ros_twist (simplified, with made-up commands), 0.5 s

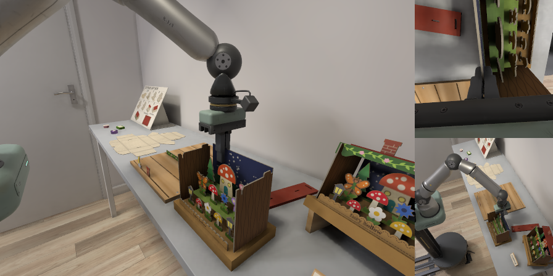R 552 -252 122, 0 0 -100, -100 1 0, 2. Base. Camera 251 -586 315, 58 76 -30, 80 -61 -1

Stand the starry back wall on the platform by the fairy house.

twist: {linear: {x: 0.000, y: -0.001, z: -0.012}, angular: {x: 0.00, y: 0.00, z: 0.00}}
gripper: {position: 0.000}
cmd_vel: {linear: {x: 0.000, y: 0.000}, angular: {z: 0.000}}
